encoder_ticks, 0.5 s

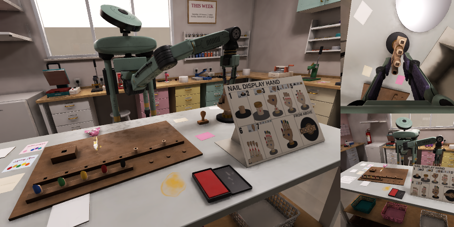R joints -17 116 -85 70 -67 102 -24, 553 478 218, 0 1 -100, 91 41 0, 30. Torso joints 610. Base. Camera 1282 -126 378, -89 31 -34, 34 94 -6
1854,3371,1076,2842,1291,3212,1779,30,610,0,0,2048

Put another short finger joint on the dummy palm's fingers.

1869,3403,1100,2816,1310,3252,1757,30,610,0,0,2048
